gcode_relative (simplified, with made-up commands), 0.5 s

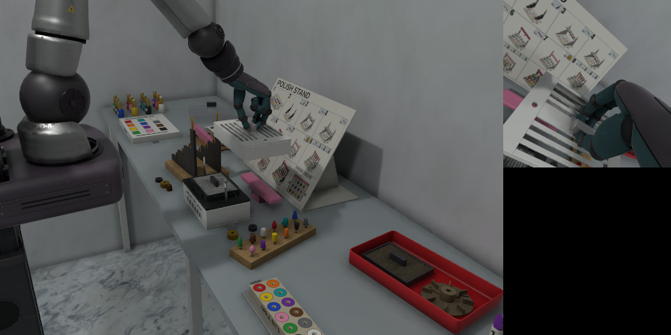R 494 58 254, 1 0 -100, 100 -7 1, 9, tips 15 33 124, 24 57 126, 6 57 126, -10 42 56, -22 41 51. Base. Camera -23 -860 599, 45 80 -40, 87 -49 1

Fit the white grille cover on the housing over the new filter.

G91 G1 X-52.4 Y51.2 Z-24.9 A0.0 B0.2 C0.2 S0.0
